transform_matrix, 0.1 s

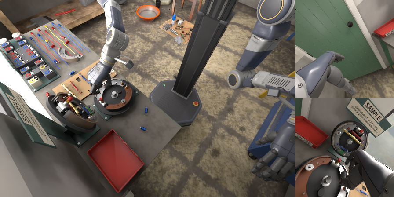R 545 -219 95, 15 -2 -99, 98 -14 15, 13, tips 17 27 107, 18 66 108, 6 43 74, -10 40 66, -21 39 59. L 442 404 164, 29 0 -96, -96 0 -29, 96, tips 15 12 123, 21 -106 124, 4 -106 125, -13 -107 122, -28 -104 102. Base. Camera 700 138 640, -40 -27 -88, -59 81 2
right matrix: 0.138 0.979 0.149 0.545 0.990 -0.136 -0.022 -0.219 -0.001 0.151 -0.989 0.095; gripper: 0.013; thumb: 0.017 0.027 0.107; index: 0.018 0.066 0.108; middle: 0.006 0.043 0.074; ring: -0.010 0.040 0.066; little: -0.021 0.039 0.059
left matrix: 0.002 -0.956 0.294 0.442 -1.000 -0.003 -0.001 0.404 0.001 -0.294 -0.956 0.164; gripper: 0.096; thumb: 0.015 0.012 0.123; index: 0.021 -0.106 0.124; middle: 0.004 -0.106 0.125; ring: -0.013 -0.107 0.122; little: -0.028 -0.104 0.102
base: 0.000 0.000 0.000

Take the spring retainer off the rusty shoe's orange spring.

right matrix: 0.138 0.986 0.095 0.534 0.990 -0.138 -0.008 -0.169 0.005 0.095 -0.995 0.094; ring: -0.010 0.040 0.065; little: -0.022 0.040 0.059
